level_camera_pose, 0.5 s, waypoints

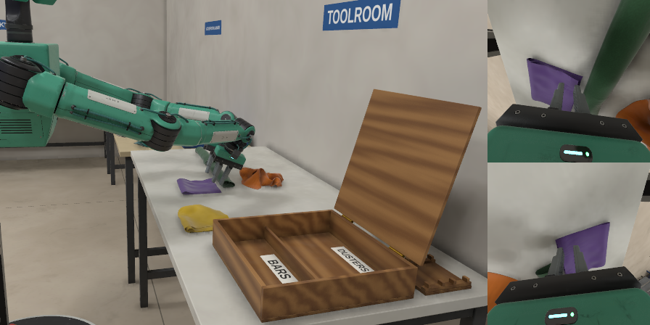R -76 482 1648, -39 92 6, -89 -36 -28, 20. L -109 481 1764, -29 92 -27, 89 36 27, 20. Base. Camera 1378, 1 24 97, 100 -4 0
R481621662461592506411464472020 L473620691471592473589536527020 B500500500

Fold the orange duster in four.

R480609662480597512406485470022 L472609691491597479595515529024
